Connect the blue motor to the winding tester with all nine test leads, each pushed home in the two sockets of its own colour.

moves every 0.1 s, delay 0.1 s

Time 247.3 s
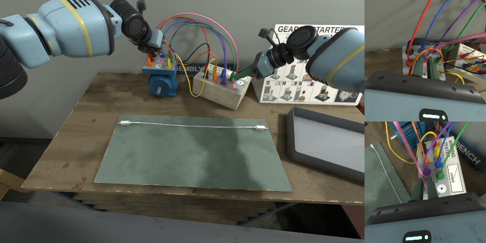C550 R552587378437570532545500589011e604545285 L478574404526571566593500464011e419531306

hold
hold
hold
hold
hold
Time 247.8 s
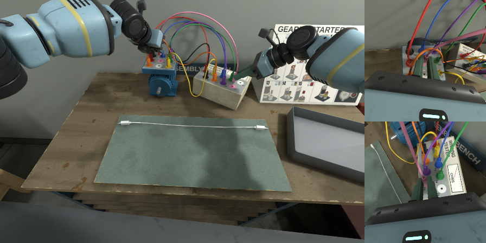C550 R552587378437570532545500589011e604545285 L478574404525571566593500464011e419531306

R500503500 L501504500
R501506500 L501507501
R501507501 L500507501499499500500
R500505501500500499500 L500505500
R499505500 L500506500
R500507500 L500507500
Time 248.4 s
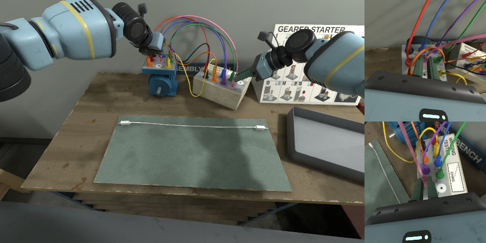C550 R552589378437571532545500589011e603546285 L478577404525571566594500465011e420532306

R500510500499500499500 L500509500499500500500
R500512500 L500514500498500501500
R500516500498500498500 L500518500497500501500
R501518500497500498500e494503503 L500520501497500501500
R501521500496500497500e493503504 L500524501495500502500
